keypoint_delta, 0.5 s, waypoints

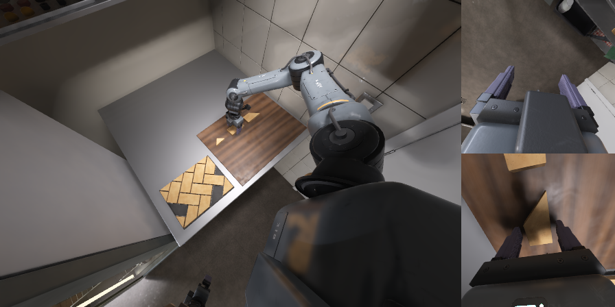R 21 799 510, 0 100 0, 69 0 -73, 69. L -117 805 -279, 0 100 0, 43 0 90, 94. Base. Head -64 67. Camera 842, 0 92 39, 100 0 0

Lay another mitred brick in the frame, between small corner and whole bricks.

R500500500516500481484500517 L500500500 B500500500 E505500
